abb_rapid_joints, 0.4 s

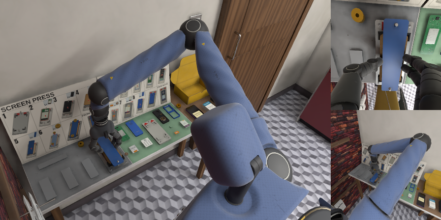R joints 114 18 -118 111 -64 14 -85, 682 -4 49, -1 -1 -100, -8 -100 1, 49, tips 0 -19 176, 15 53 178, -15 53 178. Torso joints 597. Base. Camera -37 348 1057, 51 -52 -69, -64 -76 9
MoveAbsJ [113.8,18.1,-118.4,110.7,-63.7,14.4,-85.0], vmax, fine, tool0;
g_MoveTo 49.4;
Set_thumb [0.0,-18.9,176.1];
Set_index [15.2,52.8,177.8];
Set_middle [-15.2,53.3,177.9];
Set_torso [596.9];
Set_base [0.0,0.0,0.0];

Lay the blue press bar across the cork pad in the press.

MoveAbsJ [113.7,18.1,-118.5,110.7,-63.7,14.4,-85.1], vmax, fine, tool0;
g_MoveTo 48.9;
Set_thumb [0.0,-20.4,176.1];
Set_index [15.2,53.3,177.8];
Set_middle [-15.2,53.8,177.9];
